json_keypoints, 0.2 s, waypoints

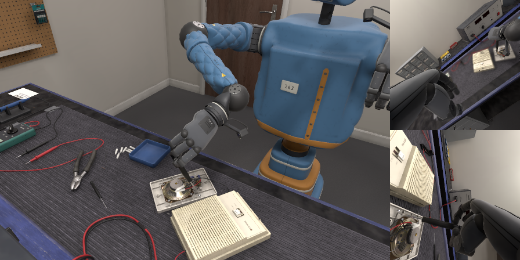R 712 -165 129, 43 -62 -66, 90 34 26, 0, tips 17 38 107, 25 60 109, 6 45 63, -14 43 56. L 438 201 280, 0 0 -100, -100 0 0, 22, tips 17 -27 124, 25 -66 125, 6 -66 125, -14 -67 121. Camera 1105 159 548, -69 -46 -55, -55 83 0
{"right": {"points": [661.1, -91.2, 208.8, 703.2, -168.5, 126.7, 721.3, -161.7, 131.9], "thumb": [17.2, 37.8, 107.2], "index": [25.1, 59.5, 108.5], "middle": [5.6, 44.7, 63.5], "ring": [-13.6, 42.9, 55.8]}, "left": {"points": [437.8, 201.7, 399.9, 416.9, 201.3, 279.9, 459.3, 201.5, 279.9], "thumb": [16.7, -27.3, 123.7], "index": [25.3, -66.1, 124.7], "middle": [5.6, -66.3, 124.9], "ring": [-14.4, -66.9, 121.1]}}

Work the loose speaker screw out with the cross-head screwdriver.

{"right": {"points": [665.8, -90.7, 208.9, 706.8, -168.8, 126.9, 725.8, -161.9, 132.5], "thumb": [18.9, 43.2, 104.3], "index": [25.1, 53.6, 104.9], "ring": [-13.6, 42.9, 55.7]}, "left": {"points": [437.7, 201.1, 400.0, 416.8, 200.7, 280.0, 459.1, 200.8, 280.1], "thumb": [17.0, -27.3, 124.2], "index": [25.0, -66.3, 124.7], "middle": [5.6, -66.4, 124.9], "ring": [-14.5, -67.8, 121.1]}}
